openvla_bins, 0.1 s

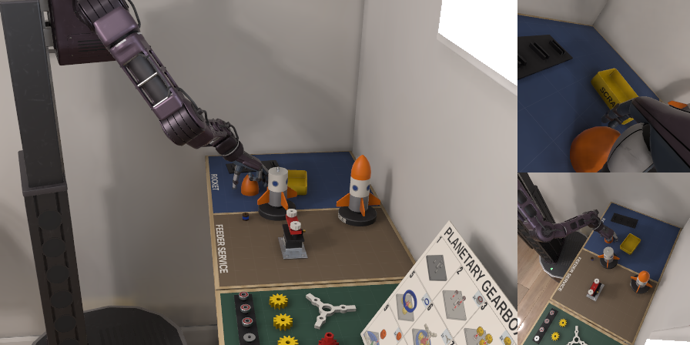R -25 35 1873, -1 90 44, 97 -10 23, 77, tips 13 -6 104, 20 84 105, 5 84 105, -8 34 55, -18 33 50. Base. Camera 873, 1 -90 -44

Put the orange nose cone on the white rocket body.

128 128 128 128 128 128 245 128 128 128 128 128 128 128 128 128 128 128 128 128 128 128 128 128 128
